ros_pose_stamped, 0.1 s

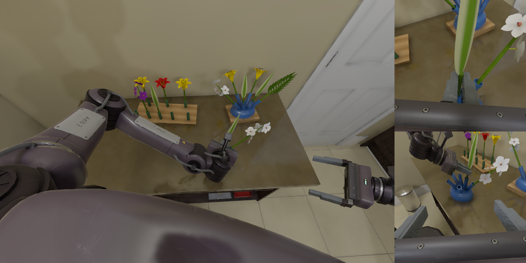R 389 -288 248, 16 91 -37, 98 -17 0, 110. L 478 7 146, 80 -3 -59, -13 -98 -12, 7. Base. Camera 122 18 745, 53 16 -83, 29 -96 0
right_pose: {position: {x: 0.3890, y: -0.2880, z: 0.2477}, orientation: {x: -0.635, y: -0.533, z: -0.428, w: 0.360}}
right_gripper: {position: 0.1100}
left_pose: {position: {x: 0.4783, y: 0.0070, z: 0.1460}, orientation: {x: -0.888, y: 0.085, z: -0.450, w: 0.027}}
left_gripper: {position: 0.0070}
base: {forward: 0.0000, left: 0.0000, turn_left: 0.000}

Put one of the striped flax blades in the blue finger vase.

right_pose: {position: {x: 0.3889, y: -0.2882, z: 0.2476}, orientation: {x: -0.635, y: -0.533, z: -0.428, w: 0.360}}
left_pose: {position: {x: 0.4754, y: 0.0089, z: 0.1284}, orientation: {x: -0.891, y: 0.087, z: -0.445, w: 0.029}}
left_gripper: {position: 0.0079}
